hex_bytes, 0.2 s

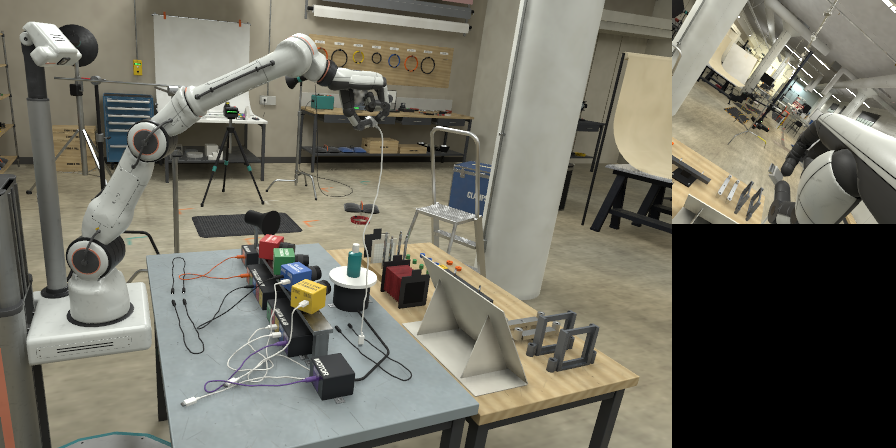R 121 160 1365, 45 88 18, 81 -48 33, 2, tips 25 50 154, 26 81 156, 9 64 89, -14 61 79, -31 60 72. Base. Camera 836, 2 31 95, 100 -8 0

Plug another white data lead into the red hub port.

8368FE5EF6A47FE7FAFFF800800800800800800800800800800800800800800800800800800
